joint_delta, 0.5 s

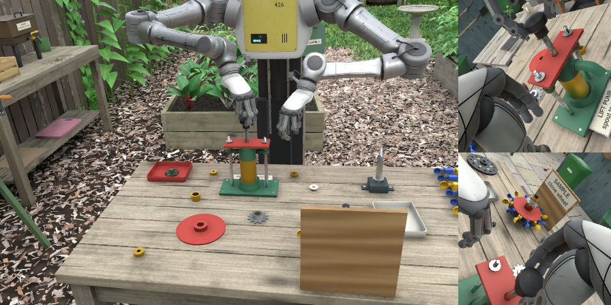R joints 79 45 -77 100 -115 52 -141, 599 0 265, 0 0 -100, 77 64 0, 36, tips 14 24 134, 27 76 136, 8 76 135, -11 46 60. L joints 42 56 -66 133 28 -68 60, 530 136 192, 0 0 -100, -89 46 0, 39, tips 14 -23 134, 26 -78 136, 7 -79 135, -11 -43 71. Torso joints 842. Base. Camera 1781 307 754, -86 -27 -44, -26 96 -7

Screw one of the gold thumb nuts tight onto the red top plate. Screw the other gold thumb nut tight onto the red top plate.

R519581505578525516524516t499495500i498507500m499507500r500497509 L372447450431314532551501t500500500i500500500m500500500r500501500 B500500500
